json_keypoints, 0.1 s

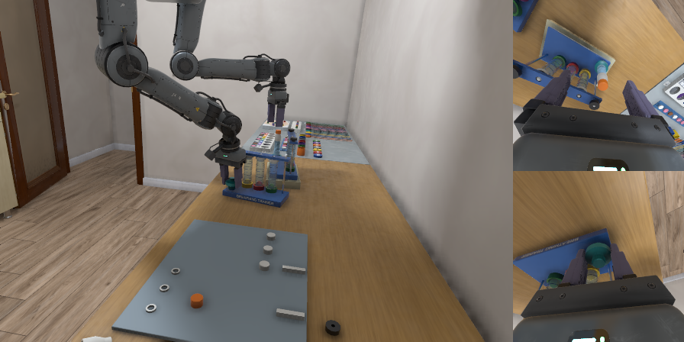R 204 95 48, 6 16 -99, -94 34 0, 42. L 310 385 222, 0 0 -100, -42 91 0, 94. Base. Camera 425 -903 428, -13 94 -31, 99 16 6
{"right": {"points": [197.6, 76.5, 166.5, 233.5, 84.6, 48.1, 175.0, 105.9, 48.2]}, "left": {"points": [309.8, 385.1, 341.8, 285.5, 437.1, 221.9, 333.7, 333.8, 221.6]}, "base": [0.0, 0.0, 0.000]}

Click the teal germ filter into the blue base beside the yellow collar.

{"right": {"points": [197.5, 76.4, 161.4, 228.9, 86.3, 43.1, 179.6, 104.3, 43.2]}, "left": {"points": [309.7, 385.3, 341.9, 285.4, 437.2, 222.1, 333.6, 334.0, 221.8]}}
